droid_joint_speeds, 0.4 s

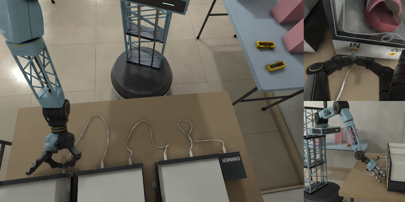R joints 25 73 11 89 -40 -32 85, 928 -146 45, 78 18 -60, 32 -94 13, 5, tips 0 -17 158, 30 123 159, 0 11 160, -30 122 160. Torso joints 640. Camera 859 191 883, -38 -2 -92, -22 97 7

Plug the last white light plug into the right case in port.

[-0.01, 0.01, 0.01, -0.03, 0.00, 0.02, 0.01, 1.00, 0.000, 0.000, 0.000, 0.000, 0.000, 0.000, 0.000, 0.000, 0.000, 0.000, 0.000, 0.000, 0.000]
